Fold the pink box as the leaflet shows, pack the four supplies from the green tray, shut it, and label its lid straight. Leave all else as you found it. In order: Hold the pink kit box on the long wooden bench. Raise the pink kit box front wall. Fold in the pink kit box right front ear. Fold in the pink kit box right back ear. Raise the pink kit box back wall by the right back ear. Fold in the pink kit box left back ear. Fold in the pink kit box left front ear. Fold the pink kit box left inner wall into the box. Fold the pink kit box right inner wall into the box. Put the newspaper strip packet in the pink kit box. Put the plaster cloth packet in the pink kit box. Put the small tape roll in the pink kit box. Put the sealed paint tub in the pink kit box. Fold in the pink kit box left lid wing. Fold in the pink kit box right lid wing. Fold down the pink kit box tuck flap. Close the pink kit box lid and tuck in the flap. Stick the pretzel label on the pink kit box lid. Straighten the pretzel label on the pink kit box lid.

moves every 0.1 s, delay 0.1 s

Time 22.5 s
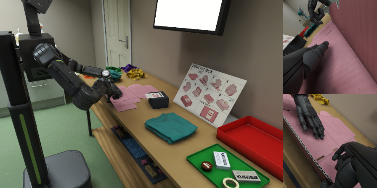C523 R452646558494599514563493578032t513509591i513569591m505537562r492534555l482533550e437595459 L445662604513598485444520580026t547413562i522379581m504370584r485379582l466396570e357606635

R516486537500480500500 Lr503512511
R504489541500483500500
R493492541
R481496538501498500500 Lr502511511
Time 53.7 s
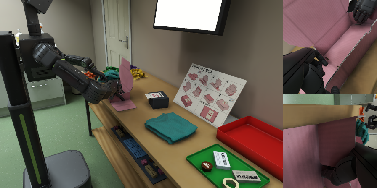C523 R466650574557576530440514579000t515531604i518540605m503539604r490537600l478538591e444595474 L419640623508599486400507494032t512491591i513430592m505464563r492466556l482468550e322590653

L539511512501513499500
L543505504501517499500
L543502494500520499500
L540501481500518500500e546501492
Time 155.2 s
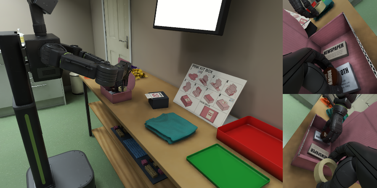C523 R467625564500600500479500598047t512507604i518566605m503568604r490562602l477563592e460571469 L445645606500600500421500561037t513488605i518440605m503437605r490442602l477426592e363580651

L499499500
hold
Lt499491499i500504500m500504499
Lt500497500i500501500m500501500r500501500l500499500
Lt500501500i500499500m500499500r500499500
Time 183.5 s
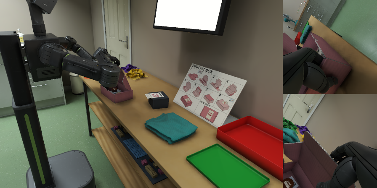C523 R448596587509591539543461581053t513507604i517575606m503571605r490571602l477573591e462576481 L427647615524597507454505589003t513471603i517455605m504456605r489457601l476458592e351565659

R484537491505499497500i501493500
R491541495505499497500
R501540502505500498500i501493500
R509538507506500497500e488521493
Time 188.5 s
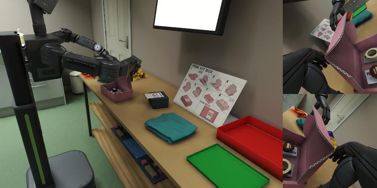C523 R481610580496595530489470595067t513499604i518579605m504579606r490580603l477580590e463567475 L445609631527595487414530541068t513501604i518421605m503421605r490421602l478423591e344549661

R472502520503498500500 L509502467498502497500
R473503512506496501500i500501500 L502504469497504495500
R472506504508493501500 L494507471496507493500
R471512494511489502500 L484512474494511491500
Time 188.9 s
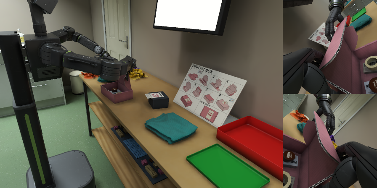C523 R473610586495594533487467593069t512498604i518579605m504579606r490580603l477580590e464567479 L448610621530594485416534543069t512502604i517421605m503421605r490421602l478423591e351546659

R471518487513485503500t501503501 L477517478493515489500t500498500
R473523483514482504500t501504501 L473523482492518488500t500497501
R476527482513479504500t501505501 L473526486492521489500
R479529483511477504500t501504501r500499500l500499501 L476529488492522490500i501501501
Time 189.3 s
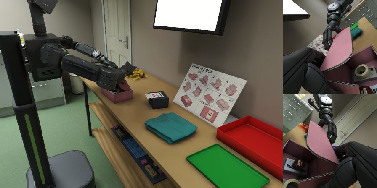C523 R464615583487589543474455586070t512497604i517579605m504579606r490580603l477580590e461576475 L442615614536589473428545552069t512502604i517420605m503421605r490421602l478423591e344563661

R482529485509477504500t501508501i500497501m500498500r500494500l500495502 L480529490493523492500t501496501
R487522490507483503500t500509501i500496501 L486522492495517494500i501502501
R492513494 Lt501497500i501501500m500501500r500501500l499498499
R496506497502495501500 Lt500493500i500503500m500502500r500505500l499501501
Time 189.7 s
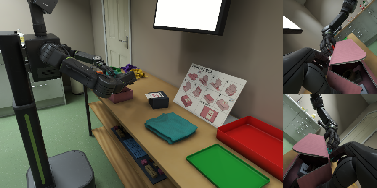C523 R459623579474584547459446574065t512501605i517579606m504577606r490575603l477576591e456587475 L437623611536584460444554563068t512501605i518420606m503421605r490421602l478423591e339580657

Ri500497500 Lt500492501i500504500m500503500
Lt500491501i500505500m500503500r500505500l500502501
Rm500499500 Lm500503500r500503500
Rt501505500i501496500
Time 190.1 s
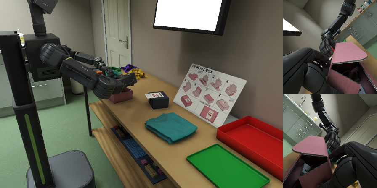C523 R458624579472584547457445572063t512502605i517578606m504577606r490574603l477575592e456589475 L436624610536584459446555564063t513498605i517422605m503424605r490426602l477425592e339582656

Rr500499500 Ll500501500
Rt501504500i501497500l500499500 Lt500496500r500501500l500501500
Rt500502500l500501500 Lt500497500i500502500l499499499
R500498496497503498500t500501500i500498500l500500499 L499497502t500499500i500501500l499498499
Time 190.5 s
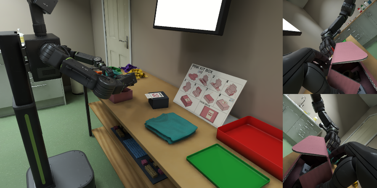C523 R458624579472584547457445572062t513503605i517578605m504576606r490573603l477574592e456589475 L436624610536584458446555564061t513498605i517422605m503425605r490428602l478429593e339582656

R501495491492509496500t500498500i500501500m500502500r500504500l500503499e505481487 L500494506t500500501i500499500r500499500l500497499
R503492487487514494500t500496500i500502500m500504500r500508500l500506498 L501491510500499500500t500501500m500499500r500498500l500496499
R503490485485517493500t500496500i500502501m500505500r500508500l500507498 L502491511501498501500t500501500i500498500m500498500r500497500l500495499
R503490485484518494500 L505495510502495502500t500502500i500497500m500496500r500496500l499494498e503489504
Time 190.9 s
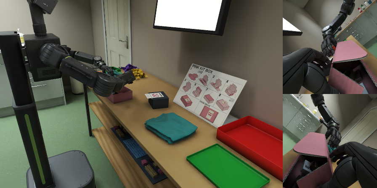C523 R459623576479589541462454580068t512499605i517581605m504579606r490579603l476580590e457585472 L436623612536584459445555563064t513499605i517421605m503425605r490426602l478427592e339581657

R501491488483519495500 L507499508503493504500t500508499i500493500m500489500r500489500l500492497e505488504
R499491490483519496500i501498500 L510503506504490505500t500514496i500488498m500484499r500483498l499488494
R497492493483520497500i501497500 L511507504506488506500t500517493i500485494m500482495r500480495l499481489
R495492494483520498500 L513510503507487507500t499518491i500484491m500482492r500482492l498481487
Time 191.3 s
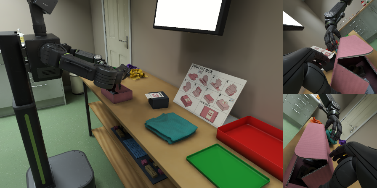C523 R460621572492596527477471593072t512497605i517583605m504581606r490582603l477581589e459573468 L439623615535586464438550561081t513510603i517411604m503411605r490412602l477417589e340578658

R495493495483520499500 L513511502507486508500t497518488i500483488m500482488r500482488l498483486
R495494496484521499500 L514512502507486508500t500513490i500486489r500488491l498488488
R495494497484521499500 L515512502507487508500m500492493r500491493
R493494500485522499500 L517512505507489508500
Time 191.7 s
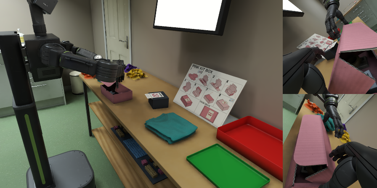C523 R459619570497599511497489599072t512497605i518582605m504581606r490582603l477581589e461566469 L443627616532591475426540554081t512530591i517392591m503392593r490392590l475397573e344573659

R491495503487523500500i500497500 L518512508508492509500l499498498
R489495507489524500500 L520513512508494510500
R488496510490525501500i500497500 L521514515509497511500
R484497515492524501500 L521515516509498512500e537488489
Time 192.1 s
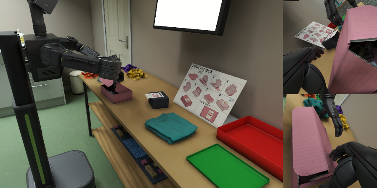C523 R457618571498600497521503598071t512497605i518580605m504581606r490582603l477581589e463565474 L448631619524596484418529550081t513531589i517390589m503389590r490389588l474395570e354565658

R480498520495524501500 L519518515509499513500e536492487
R472499529500522499500e506507547 L514523511509499514500e537493484
R463501538506521496500i500500501e504506556 L506529505510500516500
R464502536508516495500i501501501e502503552 L501526501509500513500
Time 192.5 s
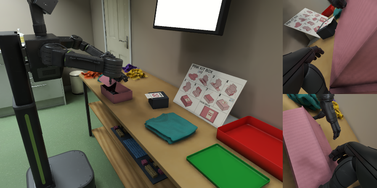C523 R450618577496600493545508589071t512497605i517580605m504581606r490582603l477581589e465566486 L454638624510599493415512551081t513531589i517390589m503389590r490389588l474395570e365562655

R474501525507510496500e500501537 L498518500
R486500513e500500518 L498508499504500504500
Re500500506
Rt500501500i499500500r500499500l500499500
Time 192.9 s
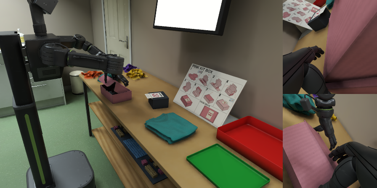C523 R443618586500600500555500583072t512497605i518582606m504581606r490582603l477581589e466567499 L453644625501600500414501551081t513531589i517390589m503389590r490389588l474395570e372561652

Rt500507501i500498500m500499500r500495500l500497501
Rt500508501i500497501m500498500
Rt500499500i500500499m500500499r500502500l499504498
Rt500496499m500501500
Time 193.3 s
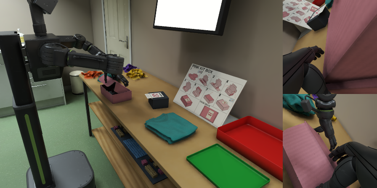C523 R443618586500600500555500583067t512502605i518581606m504580605r490578603l477576591e465567499 L453644624500600500414500551081t513531589i517390589m503389590r490389588l474395570e373560651

Rt500496499i500502499m500499500r500500499l499503499
R498502499503502498500t500501500i500498500r500495499l500499500e500499501 L498500497500501500500
R496504500507503495500t500507501i500494501m500497500r500494500l500498501e500498502 L496501493500503500500
R496506501510504493500t500508501m500497500r500496500l500498501e500501501 L495502491500505500500
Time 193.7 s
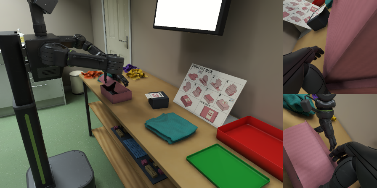C523 R443618586501600501556498583070t512498605i517582605m504580605r490577602l477577591e465567499 L453644624500600500414500552081t513531589i517390589m503389590r490389588l474395570e373560651

R497509502512504492500t501507501i500494501 L495502491500505500500
R501513503512503492500t501506500m500498500r500498500 L496502493500504500500
R507518505511502492500i500496501l500499500
R510521506509500493500t500505500m500499500 Lt500500499
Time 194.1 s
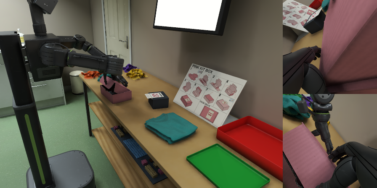C523 R443621587509599513558484580061t512503605i517577606m504577605r490574602l477576592e465568499 L452644622500600500417500556081t512531589i517390589m503389590r490389588l474395570e372561651

R512522506507500494500t500506500i500498500m500498500r500498500l500498500
R507523503509499493500l500499500 L500500498500500500500
R502523499512498491500t501507500 Lt501500500
R498518497512498491500i501497500m500498500r500498500l500499500
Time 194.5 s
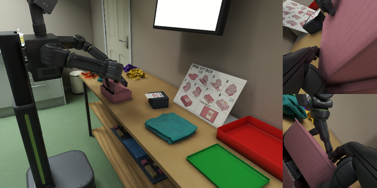C523 R446627589516596522557473578059t512504605i517576606m504575605r490572602l477573592e464574498 L452645621500600500417500556081t512531588i516390589m503389590r490389588l474395570e372562651

R497512497l500498500 Li502500500
Rt499507500i500496500m500498500r500498500 Li502500501
Rt499506500r500498500
Rt499504500i500497500l500499500 Li502500501
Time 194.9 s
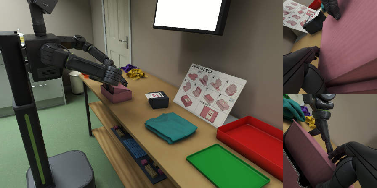C523 R445631589522593531553462576057t513505605i517575605m504574605r490570602l477571592e462581494 L452645621500600500417500556081t513531588i517390589m503389590r490389588l474395570e372562651

Rt500502500i500498500m500499500
Lt500500501i503501501
R498502498t500501500i500499500
R496503495499500501500t500501500i500500501m500501500l500501500
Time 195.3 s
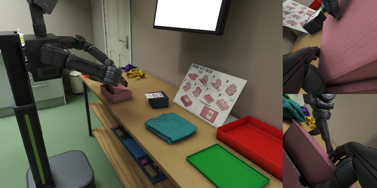C523 R445631588522593531553462576059t513504605i517576605m503574605r490569602l477570592e462581494 L452645621500600500417500556081t513531589i517389589m503389590r490389588l474395570e372562651

R493504493498501502500t499500500i500501500r500502500l500502500
R492504492497501502500t499500500i500501500m500501500r500503500l500502500
R491507492495501503500t499498500i500501500m500501500r500503500
R491511492492500505500t499495500i500501500m500502500r500504500l500504500 Li501502501
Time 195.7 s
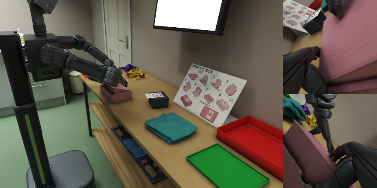C523 R443631587521593529554464576063t513504605i517580605m503579605r490572602l477573592e462581494 L452645621500600500417500556081t513531589i519390590m503389590r490389588l474395570e372562651

R493516493491500506500t499487499i501506500m500507500r500515500l500512496 Li499501500
R494520495492500506500t500482498i501504500m501507500r500516499 Lt500500499i498500499
R496523496494500505500t500478496i501504499m501505500r500513499l500508496 Li498499499
R497525497t502472494r500503500
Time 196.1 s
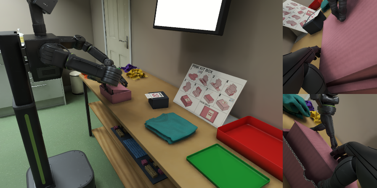C523 R441634585516596522556472578069t511507606i517588604m503589605r489588602l477584588e462581495 L452645621500600500417500556081t513531589i518391590m503389590r490389588l474395570e373562651

R499518498t501483495i501501500m500503500r500499500
Rt501485496i500498501m500497501r500497500
Rt502488497r500498500
R497513497498500501500i500495502
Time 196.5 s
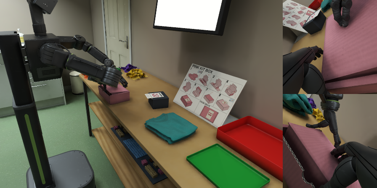C523 R442637585515597521557474578081t510498605i517591603m503593604r490588602l477583588e461582495 L452645621500600500417500556081t513531588i518390590m503389590r490389588l474395570e373562651

hold
hold
R498515497t502496499i501498501m500499500r500498500l499502499
R498517497t502505501i500495502m500497501
R498518497t503512501i500491503m501495501
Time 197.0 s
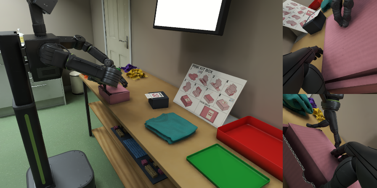C523 R441637585515597521557475578081t510498605i517591603m503594603r489588602l477583588e461582495 L452645621500600500417500556081t513531588i518390590m503389590r490389588l474395570e373562651

Rt503516501i500488504m501493502r500498501
Rt503515500i500486504m501491502
hold
Rt503510500
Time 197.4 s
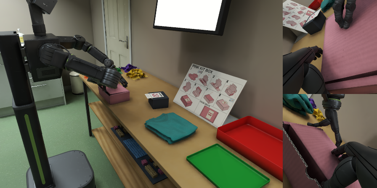C523 R441639585516596522556472578077t510506606i517594602m503597602r489590601l477583588e461584494 L452645621500600500417500556081t513531588i518390590m503389590r490389588l474395570e373562651

Ri500486505
hold
R500509500494500505500
R500507500491500507500t503504500i500488504m500491502
R501506501489501508500t503500501i500490504m500493503
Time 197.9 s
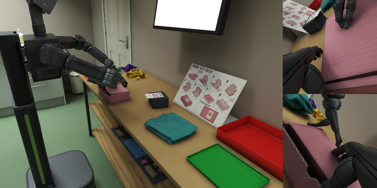C523 R441639585516596522556473578077t510507606i517594602m503597602r490591601l477584588e461584494 L452644621500600500417500556081t513531588i518390590m503389590r490389588l474395570e373562651

R501504501487501510500t502497500i501491503m500493502
R501504501486501511500t502500501 L500500501
R501504501485500511500t502510501i500487505m500491503e506483514
R501504501485500511500t502523499i500482505m500488503
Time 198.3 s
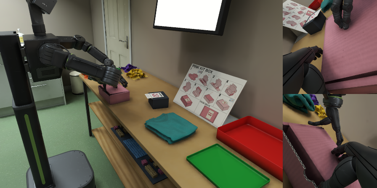C523 R441637585511598515558481579081t512502606i517594602m503597601r490590601l477584588e462582496 L452644621500600500417500556081t513531588i518390590m503389590r490389588l474395570e373562651

R502504501485500512500t502533496i500476506m500485504
R502503501484500512500t501532496
R502503501484500513500t501529496
R501504501483500513500t500525497i500477506m501484504
